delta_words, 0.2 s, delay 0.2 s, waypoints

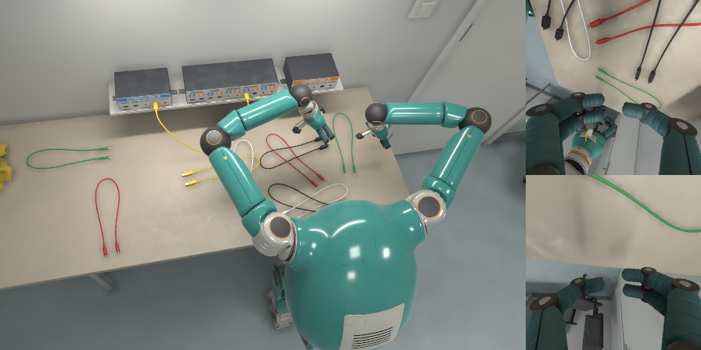R 572 1246 807, 41 90 18, -41 0 91, 22, tips 0 -20 130, 12 18 130, -12 19 131. L 333 1171 759, 52 85 -4, -40 29 87, 22, tips 0 20 129, 12 -19 130, -12 -19 131. Base. Camera 1347, 9 89 45, 100 -10 0

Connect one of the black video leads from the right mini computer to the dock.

R left 1 away 1 tipleft 1 open 1t500500500i500500500m500500500 L left 1 up 1 away 1 tipaway 0 close 1t500501500i500499500m500499500 B499473501
